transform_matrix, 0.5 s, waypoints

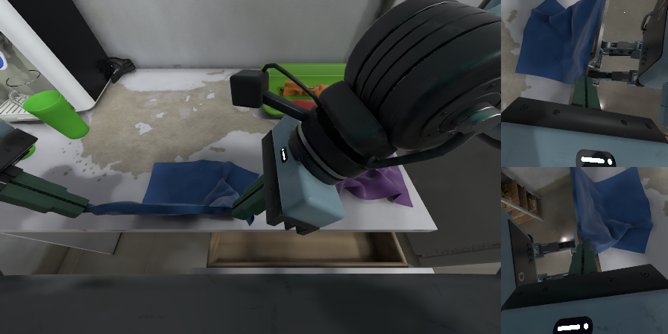R 318 10 261, -13 58 -81, 99 0 -16, 2. L 321 242 261, -12 -58 -81, -99 -1 15, 2. Base. Head 0 57. Camera 234 0 495, 54 0 -84, 0 -100 0
right matrix: 0.094 0.988 -0.127 0.318 0.817 -0.004 0.576 0.010 0.568 -0.157 -0.808 0.261; gripper: 0.002
left matrix: 0.097 -0.989 -0.116 0.321 -0.816 -0.012 -0.578 0.242 0.570 0.151 -0.808 0.261; gripper: 0.002
base: 0.000 0.000 0.000
head: -0.002 1.001

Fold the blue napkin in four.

right matrix: 0.121 0.977 -0.176 0.348 0.821 0.001 0.571 -0.007 0.558 -0.213 -0.802 0.252; gripper: 0.004
left matrix: 0.126 -0.978 -0.167 0.351 -0.820 -0.008 -0.572 0.226 0.558 0.209 -0.803 0.252; gripper: 0.004
head: -0.004 0.999
